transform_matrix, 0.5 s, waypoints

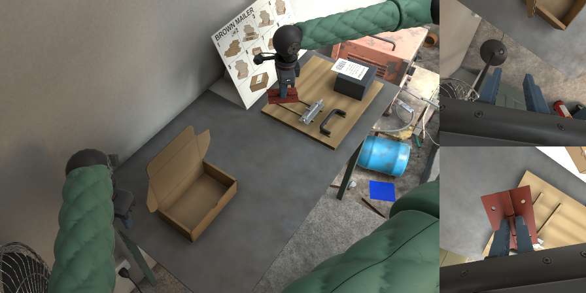R 702 -57 142, 0 0 -100, 77 -64 0, 11. L 627 606 229, -3 -1 -100, -87 -49 3, 35. Camera 125 673 1041, 49 -38 -79, -67 -74 -6
right matrix: 0.635 0.772 0.002 0.702 0.772 -0.635 -0.001 -0.057 0.001 0.003 -1.000 0.142; gripper: 0.011
left matrix: 0.490 -0.871 -0.028 0.627 -0.872 -0.490 -0.007 0.606 -0.008 0.028 -1.000 0.229; gripper: 0.035

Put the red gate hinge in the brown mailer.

right matrix: 0.959 0.284 0.006 0.677 0.284 -0.959 0.003 0.100 0.006 -0.001 -1.000 0.135; gripper: 0.000
left matrix: 0.490 -0.871 -0.028 0.627 -0.872 -0.490 -0.006 0.606 -0.009 0.028 -1.000 0.230
